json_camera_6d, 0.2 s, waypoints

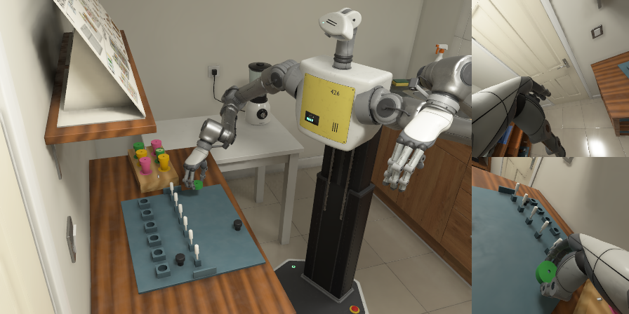R -162 109 1724, -2 87 49, -65 36 -67, 41, tips 14 22 134, 27 79 136, 7 79 135, -11 47 60. L 375 32 922, -2 87 50, 73 -32 60, 104, tips 9 10 133, 25 -112 135, 7 -113 135, -11 -113 131. Base. Camera 1901, 2 -87 -49
{"right": {"position": [-0.162, 0.109, 1.724], "rotation": [0.757, 0.329, -0.565, -0.654, 0.359, -0.666], "gripper": 0.041, "thumb": [0.014, 0.022, 0.134], "index": [0.027, 0.079, 0.136], "middle": [0.007, 0.079, 0.135], "ring": [-0.011, 0.047, 0.060]}, "left": {"position": [0.375, 0.032, 0.922], "rotation": [-0.683, -0.376, 0.627, 0.730, -0.325, 0.601], "gripper": 0.104, "thumb": [0.009, 0.010, 0.133], "index": [0.025, -0.112, 0.135], "middle": [0.007, -0.113, 0.135], "ring": [-0.011, -0.113, 0.131]}, "base": [0.000, 0.000, 0.000]}

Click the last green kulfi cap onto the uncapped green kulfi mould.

{"right": {"position": [-0.194, 0.072, 1.751], "rotation": [0.652, 0.386, -0.653, -0.758, 0.310, -0.573], "gripper": 0.026, "thumb": [0.016, 0.049, 0.127], "index": [0.024, 0.064, 0.132], "middle": [0.007, 0.067, 0.131], "ring": [-0.011, 0.047, 0.060]}, "left": {"position": [0.375, 0.032, 0.922], "rotation": [-0.683, -0.375, 0.627, 0.730, -0.325, 0.601], "gripper": 0.104, "thumb": [0.009, 0.010, 0.133], "index": [0.025, -0.112, 0.135], "middle": [0.007, -0.113, 0.135], "ring": [-0.011, -0.113, 0.131]}, "base": [0.000, 0.000, 0.000]}
